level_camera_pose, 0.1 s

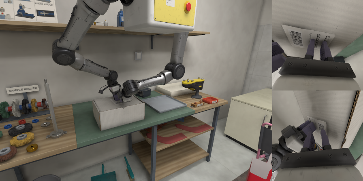R -95 324 856, -35 62 70, 28 79 -55, 23. L -143 352 933, 18 98 9, -45 0 89, 21. Base. Camera 499, 0 30 95, 100 1 0
R476581464465562570528579445023 L464588483518598509455500589021 B500500500

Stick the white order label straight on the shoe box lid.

R485576466465562570528579445040 L464589483519598509455500589020
